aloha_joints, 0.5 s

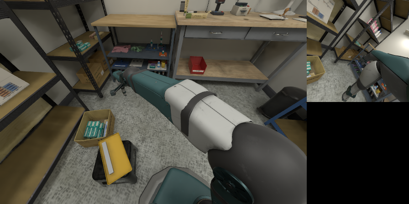R joints -71 18 89 16 0, 265 637 751, 11 33 -94, 31 88 35, 96, tips 15 -12 123, 21 106 124, 4 107 125. Torso joints 179. Base. Head 35 49. Camera 4 218 1129, 54 38 -75, 58 -82 0
[-1.237, 0.313, 1.553, 0.274, 0.005, 1.00, 0.015, -0.012, 0.123, 0.021, 0.106, 0.124, 0.004, 0.107, 0.125, 0.179, 0.000, 0.000, 0.000, 0.618, 0.849]

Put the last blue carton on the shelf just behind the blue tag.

[-1.236, 0.314, 1.551, 0.276, 0.005, 1.00, 0.015, -0.012, 0.123, 0.021, 0.105, 0.124, 0.004, 0.106, 0.125, 0.179, 0.111, 0.009, 0.161, 0.617, 0.849]
